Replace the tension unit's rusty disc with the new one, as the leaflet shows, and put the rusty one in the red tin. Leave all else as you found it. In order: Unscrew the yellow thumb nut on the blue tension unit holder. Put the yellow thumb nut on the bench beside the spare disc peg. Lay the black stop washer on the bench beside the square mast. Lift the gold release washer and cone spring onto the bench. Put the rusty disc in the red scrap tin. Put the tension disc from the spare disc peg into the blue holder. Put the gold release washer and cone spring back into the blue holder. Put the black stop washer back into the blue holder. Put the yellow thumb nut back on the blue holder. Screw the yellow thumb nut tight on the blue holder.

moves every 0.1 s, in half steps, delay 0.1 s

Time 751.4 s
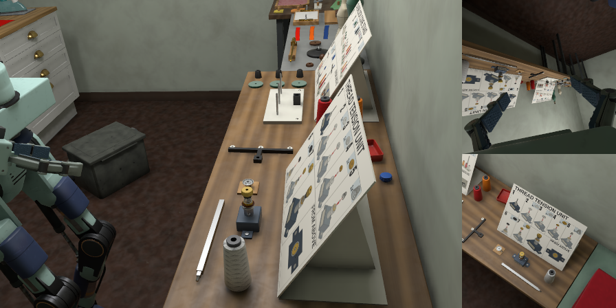C532 R405615443563553557429511569138e351505449

hold
B504502500
B514506500
B527512500
B539518500
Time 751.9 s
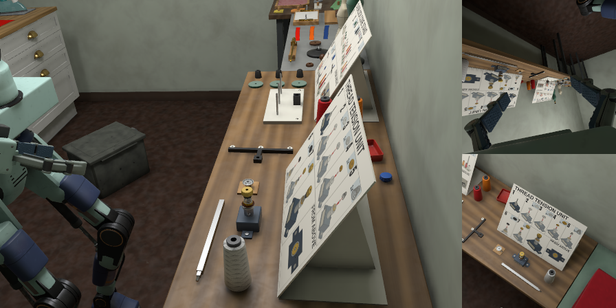C532 R411615444563553557429511569138e357505450

B548523500
B553525499
B553525499
B550523500
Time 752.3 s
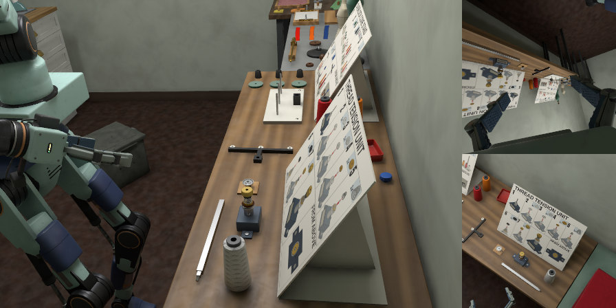C532 R435615449563553557429511569138e381505456

B543520500
B533515500
B521510500
hold
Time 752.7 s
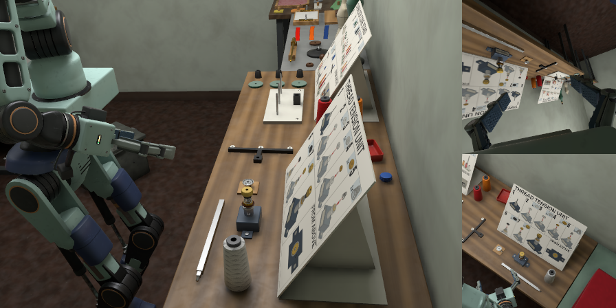C532 R452615453563553557429511569138e397505459

hold
hold
hold
hold
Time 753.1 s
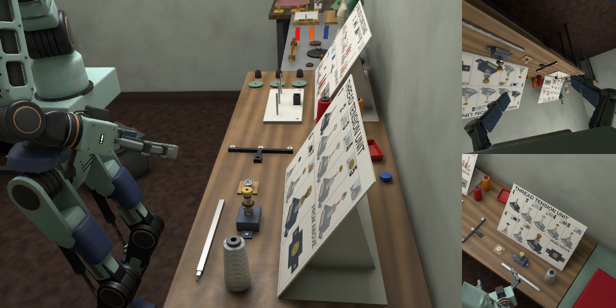C532 R451615453563553557429511569138e397505459

hold
R500500500500500500460
R507502500500500503460
R517504500500502507460
R534510499500508527460
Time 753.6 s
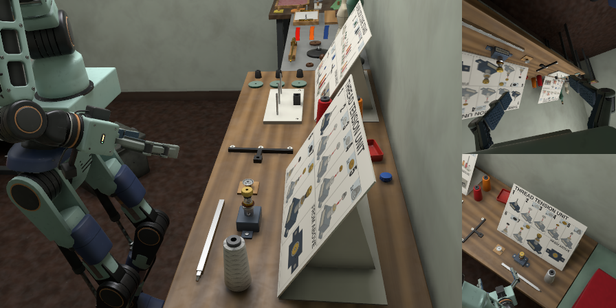C532 R452615453563554557429510569122e398504460

R546514498500516550460
R556516498496530565460
R558518497488544568460
R558518497479554563468
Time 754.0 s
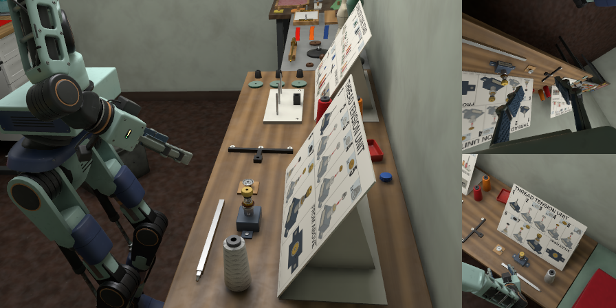C532 R463619453546576547442486580064e410498474

R558516494472562553500
R558514494467568537500
R555514494465568523500
R554512495466566511500
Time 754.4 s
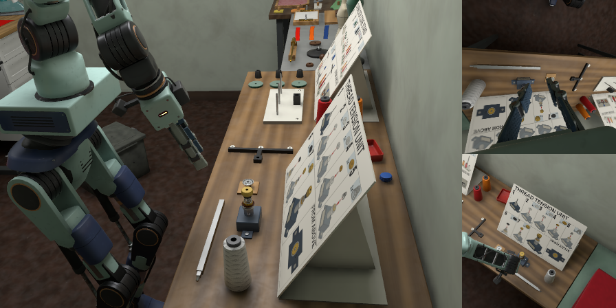C532 R475622452530595512490491599040e419492494

R552512496467558499500
R540510497476540495500
R526508498488518497500
R510504497
